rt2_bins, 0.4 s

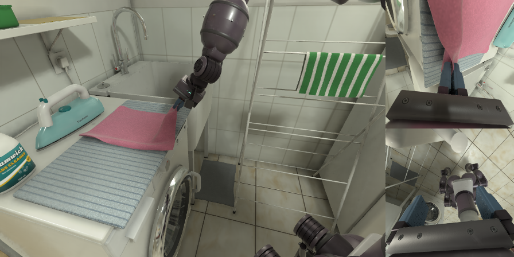R 453 73 1070, 0 0 -100, 0 -100 0, 94. L -203 670 932, -44 43 -79, -55 56 62, 3. Camera -451 108 1260, 39 72 -58, 87 -49 -2

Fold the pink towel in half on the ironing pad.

0 128 128 128 128 128 128 0 105 153 159 111 112 129 255
